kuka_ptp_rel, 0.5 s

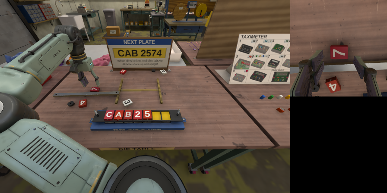R joints -73 110 83 76 -108 -101 -1, 708 313 62, -1 0 -100, -7 -100 0, 64. Torso joints 547. Base. Head 0 45. Camera 237 0 420, 71 0 -71, 0 -100 0

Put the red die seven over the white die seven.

PTP_REL {A1 -0.18, A2 -0.84, A3 0.30, A4 0.83, A5 0.63, A6 0.66, A7 -0.40}
